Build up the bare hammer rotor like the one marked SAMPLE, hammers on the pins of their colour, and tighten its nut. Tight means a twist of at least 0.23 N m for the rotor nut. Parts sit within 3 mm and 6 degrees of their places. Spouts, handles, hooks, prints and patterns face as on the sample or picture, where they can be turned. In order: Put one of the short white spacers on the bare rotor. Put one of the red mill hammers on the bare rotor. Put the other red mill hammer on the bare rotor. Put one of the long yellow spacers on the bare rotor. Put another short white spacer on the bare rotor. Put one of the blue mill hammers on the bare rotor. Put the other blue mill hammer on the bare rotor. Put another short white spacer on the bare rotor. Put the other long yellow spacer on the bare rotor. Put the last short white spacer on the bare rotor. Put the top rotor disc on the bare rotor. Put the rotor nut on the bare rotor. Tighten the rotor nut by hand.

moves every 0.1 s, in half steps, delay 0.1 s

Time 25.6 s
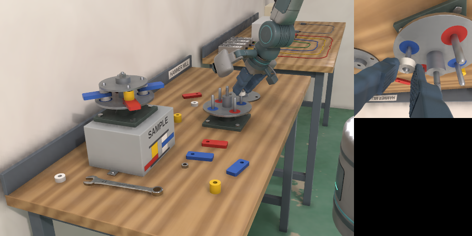C524 R542618555466581548412490454023e594480492

R500508498
R500508498
R502508498
R502508498
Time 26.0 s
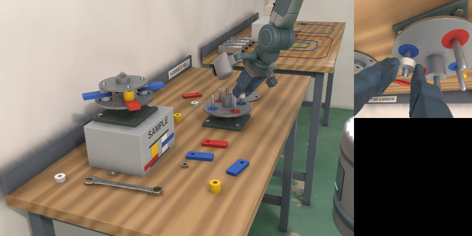C524 R542619555466581548412490454023e592481494

R502508498
R500508498
R500510498
R500510498
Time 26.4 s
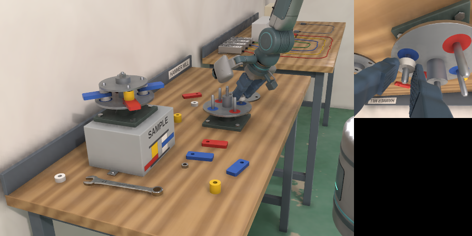C524 R542622555466581548412490454023e591483495

R502508498
R502508498
R500508498
R500508500
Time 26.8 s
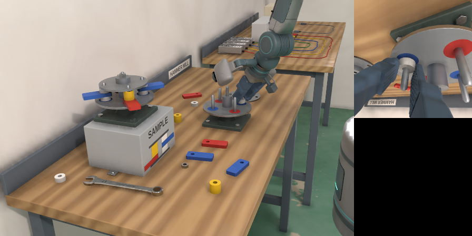C524 R542624555466581548412490454023e589484497

hold
R502500498
hold
hold
R500498498
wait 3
R502498498500500500514
hold
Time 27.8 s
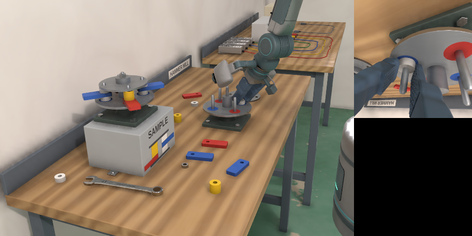C524 R542625555466581549412490454023e589485498

R502500500
hold
hold
hold
R502490498
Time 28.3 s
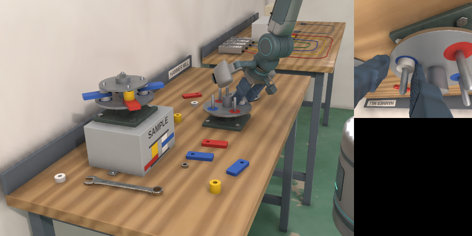C524 R541625555466581548412490454037e589485498

R500468498502500502500
R500438498505500505500
R499406496512496509500
R495398487516490512504
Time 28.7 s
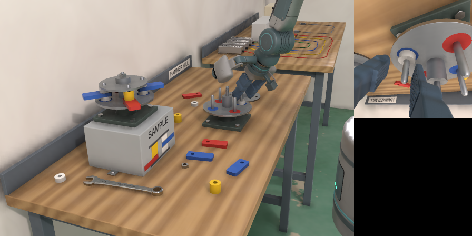C524 R541620556465579549412490454037e592482494

R484414468516482510500
R469444442513472507500
R452472410510462502500
R443500385506454499500
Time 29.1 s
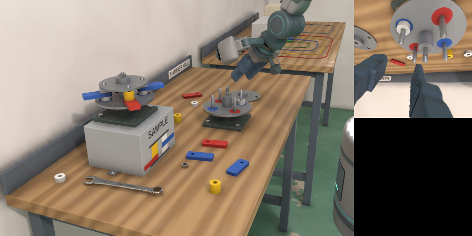C524 R539604551456572553417489445041e602474482

R439528374501448494500
R441556375498446491500
R445578384492448490500
R451590393488452489500
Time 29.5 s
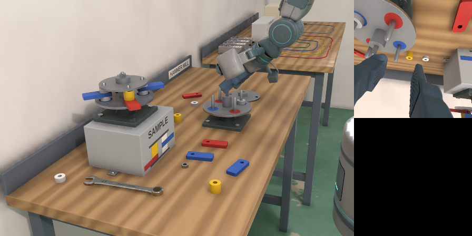C524 R526607526441572536442494418041e598475479

R457594405488460489500
R468586421490470490500
R481566447491482492500
R492542472495490497500
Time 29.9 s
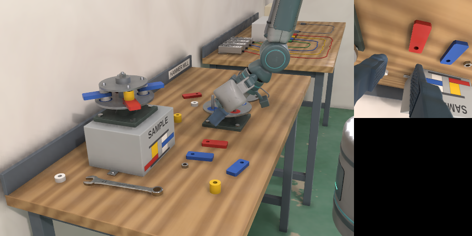C524 R517625507440579514466491406041e580484484

R498518489
hold
hold
R498514502
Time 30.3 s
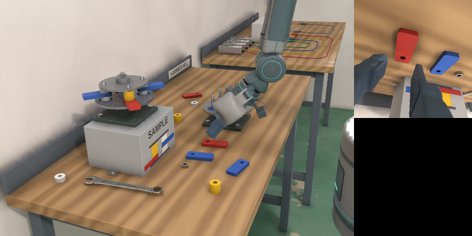C524 R515631504440580510470490405041e575487485

R493532505
R493540505
R498532502
R502518500500500500500
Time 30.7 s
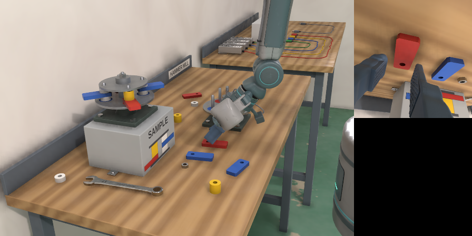C524 R514637505441580510470489405041e570492488

R503508503
hold
hold
R502500500500500500476
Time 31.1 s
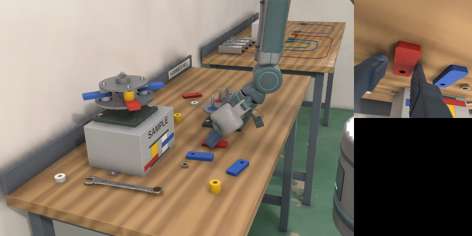C524 R514639505441580510470489405040e568494490

hold
hold
hold
hold
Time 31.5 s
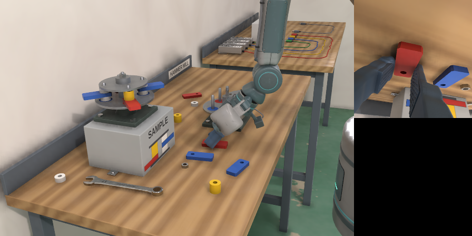C524 R514639505441580510470490405029e568494490

hold
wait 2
R503478503
R507454508502502500500
R514428519507516504500
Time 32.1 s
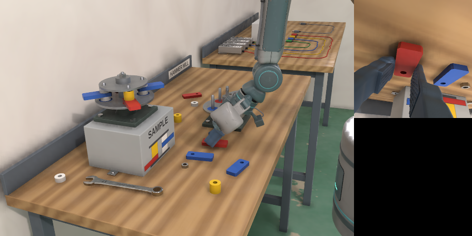C524 R514637506441580510470489405029e569493490

R522414531513530505500
R527412538515540505500
R528418543512546503500
R531428548505552503500
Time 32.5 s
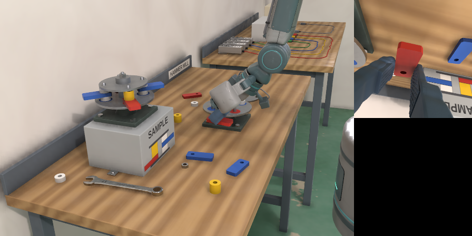C524 R518623511442577525455495411029e581482481

R536436551501556504500
R545452559495558503500
R550470564489560502500
R551486568487556501500
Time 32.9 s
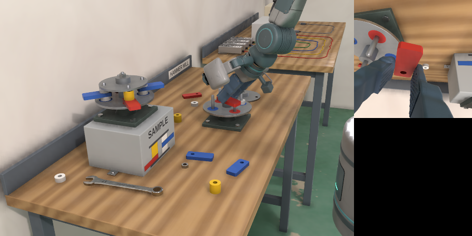C524 R526610523456576547422494438029e592476474

R548496563487548501500
R537506549492532500500
R523512527496518499500
R510510510
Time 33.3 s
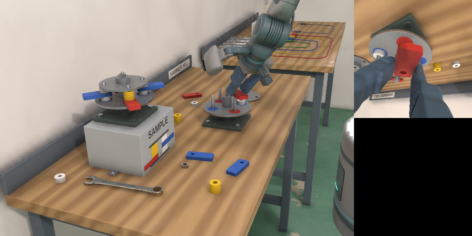C524 R534610534469580552408489462029e595475476

R503502503
hold
hold
hold
R500500500
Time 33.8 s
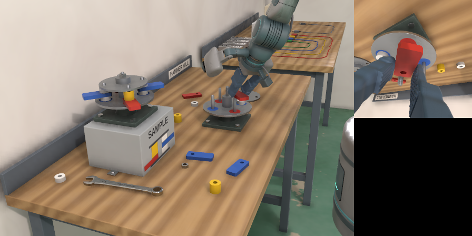C524 R535611535471580552407490465029e593476478

R500502500
R500504500
R502504500
R502506498
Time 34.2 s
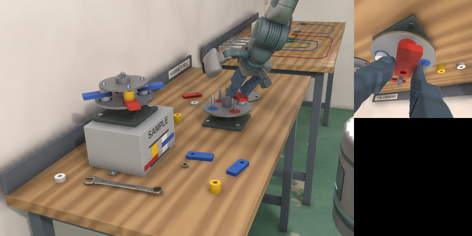C524 R535612536471580552407490465029e593476478

R502508498
R502510498
R502510498
R502508498
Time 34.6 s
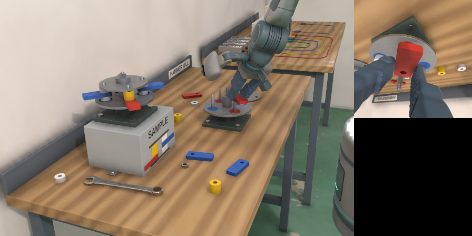C524 R535614536471580552407489465029e591477479

R502508500
R502508500
R502508500
R502508500
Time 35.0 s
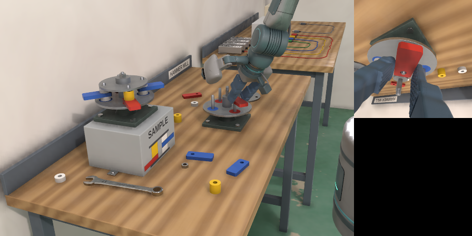C524 R535617536471580552407489465029e589478480

R502510500
R502510500
R502508500
R502508500
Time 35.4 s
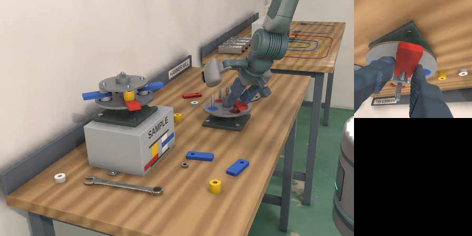C524 R535619536471580552407489465029e587480482

R502508500
R502510500
R502508500
R502508500
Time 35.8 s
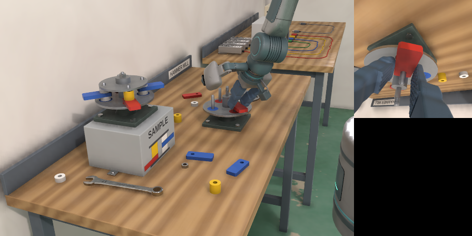C524 R535621536471580552407489465029e585481483

R502508500
R502510500
R502510500
R502508500
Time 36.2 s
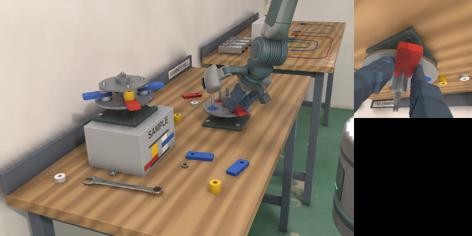C524 R535624536471580552407489465029e583482484

R502508500500502500500
hold
hold
hold
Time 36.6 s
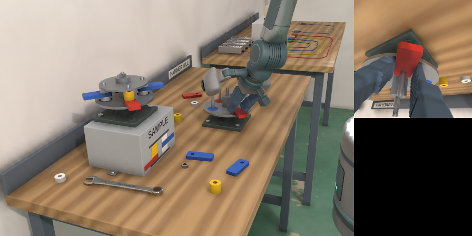C524 R535625536472580553407489466029e581484485

hold
R500500500500500500511
hold
hold
hold
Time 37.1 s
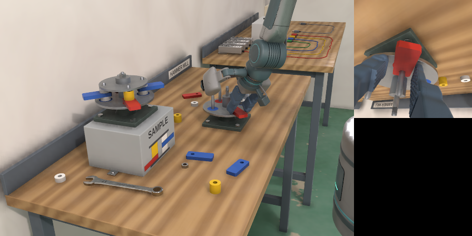C524 R534625536472580553407489466039e581484485

hold
R502500498
R502496498
R502478500502498502500
R497456503503498505500
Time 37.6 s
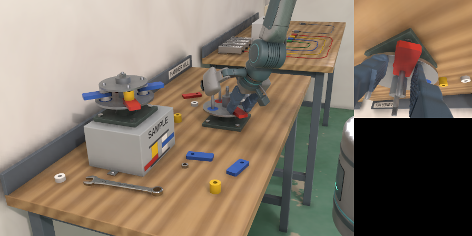C524 R535625536472580553407490466040e581484484

R490428510503494507500
R481416522501488506500
R477428540497482503500
R475456550494480499500
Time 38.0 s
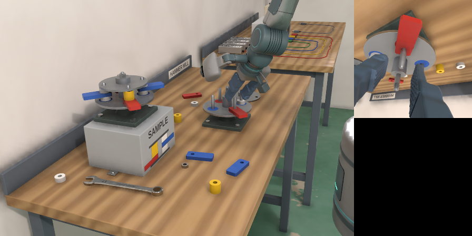C524 R532613538467578553409487462040e591478480

R480482545493482494500
R485496532495486495500
R491500523495488497500
R493500521497488497500
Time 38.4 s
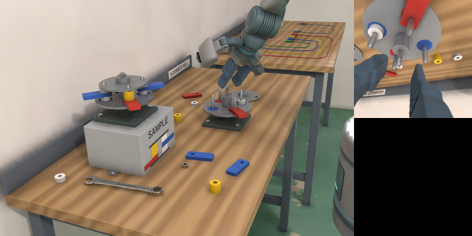C524 R528608547463581545414487451040e595477483

R493500521497488497500
R493502521497490497500
R495502523495490495500
R493502523495488497500
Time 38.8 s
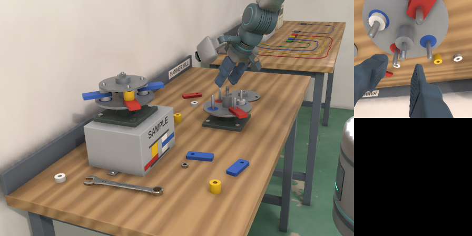C524 R526608552461584539418488445040e594478487

R489500522496488499500
R487504530494482499500
R480514555490466498500
R471522580488450497500
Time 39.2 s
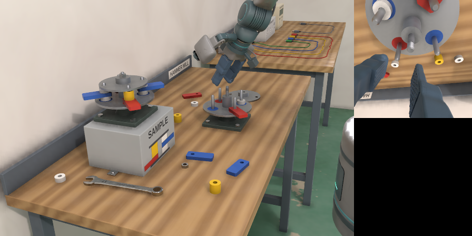C524 R525609556461586533421488440040e593481492

R466530593487440501500
R466530593489434506500
R468528591493430513500
R469528587498430518500
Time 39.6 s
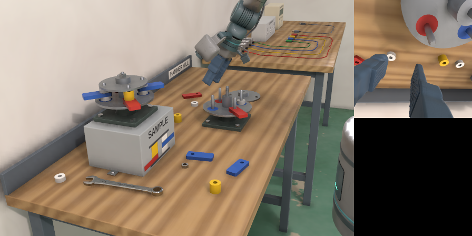C524 R518616575452588506453481414040e589494513

R467528585503432523500
R467528585509434524500
R467534589515446526500
R465538595519458525500
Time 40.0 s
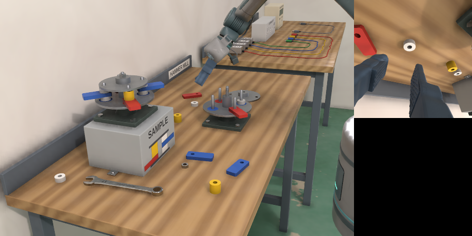C524 R511622593444581481502478402040e586518534

R473536576517476518500
R483528550510492508500
R491512521
R497502505
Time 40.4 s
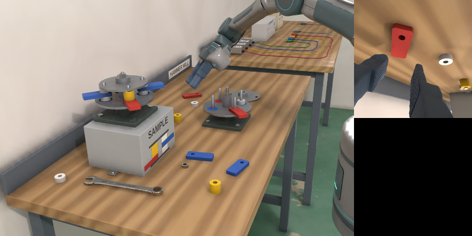C524 R507630608440576475524488404040e584543545

hold
hold
hold
hold
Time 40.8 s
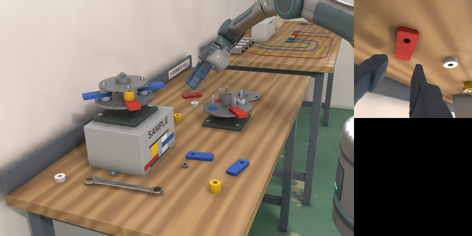C524 R506631610439576477523489403040e584544545

hold
R501496496
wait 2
R498512498
R494530499
R495538497500498500500
R498532498
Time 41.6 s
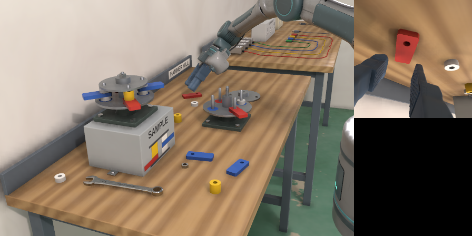C524 R505634610439576477523489403040e583546546

R500518500
R502508500
R500498500
hold
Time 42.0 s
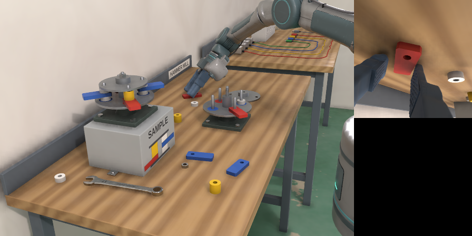C524 R505639610439576477524489403040e583551547

R500496498502500500476
hold
hold
hold
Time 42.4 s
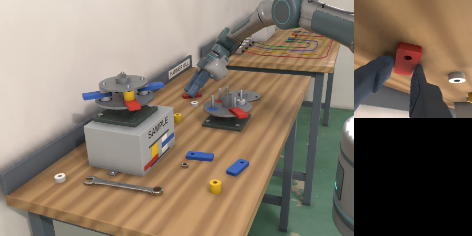C524 R505639611439576477524490403029e583551547

hold
hold
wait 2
R504476491
R506458483498502500500
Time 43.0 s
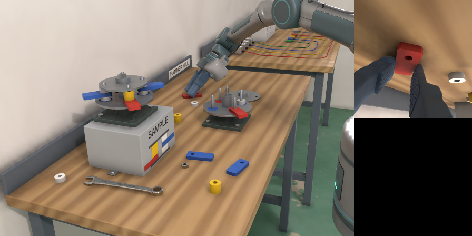C524 R504639611439576477524490403028e583551547

R511444466493514496500
R517450450488530491500
R518454447486546487500
R517462448489556485500
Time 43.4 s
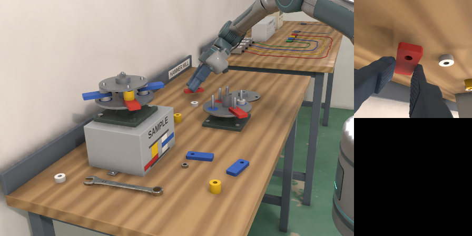C524 R506631605439576480513485402028e584535542

R517466450493560486500
R519466451497562487500
R519464451498564489500
R519464451502564490500
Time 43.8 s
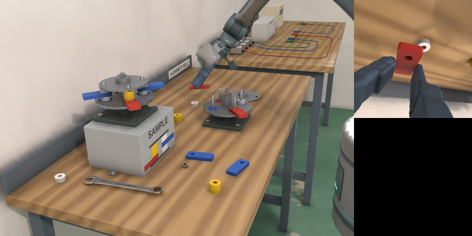C524 R510624595442581501471480406028e585512529

R521464449506564493500
R522462447511564496500
R524460446514564501500
R527460442516562503500
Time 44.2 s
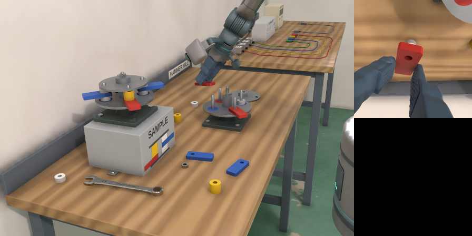C524 R513617586453583529431485429028e585496513

R534462438517556506500
R536468436517546508500
R532486447511528504500
R526506465504512499500
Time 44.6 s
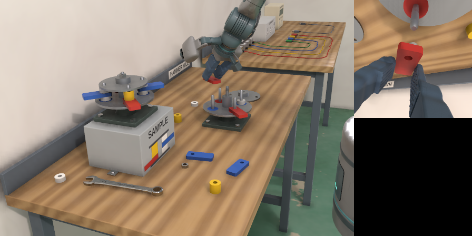C524 R519610574466577554409489460028e585486497

R516512485500504498500
hold
hold
hold
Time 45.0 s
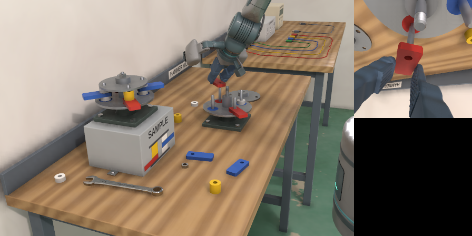C524 R523611569470576558407489465028e585485494

hold
R500502498500498500500
R501506496500496500500
R501508496
R500508498
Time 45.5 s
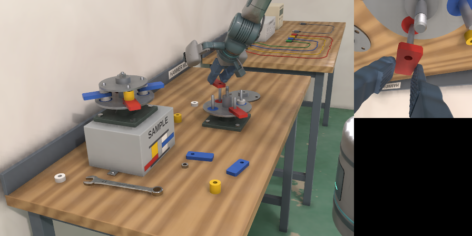C524 R522612569469576557407489464028e585485495

R500508498
R502508498
R503508497
R503508497
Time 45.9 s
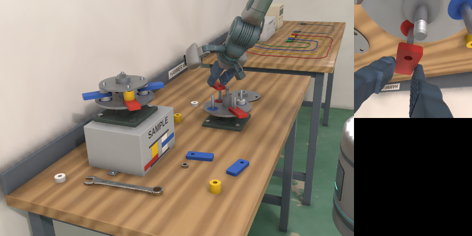C524 R522614569469576557407489464028e584486496

R500508498
R502508498
R502508498
R503508497
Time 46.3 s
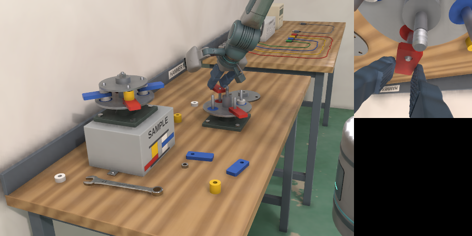C524 R522616569469576557408489464028e582488497

R501508496
R501508496
R502508498
R503508497
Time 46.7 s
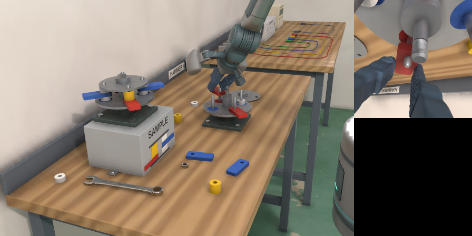C524 R522619569469576557408489464028e581489498

R502508498
R501508496
R500508498
R502508498
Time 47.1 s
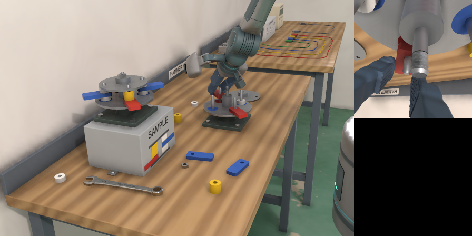C524 R522621569469576557408489463028e580490499

R503508497
R503508497
R501508496
R500508498
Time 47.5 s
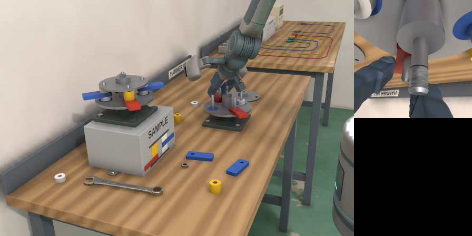C524 R522623569469576557408489463028e579491500

hold
hold
R503498497
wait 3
R498498498500500500511
hold
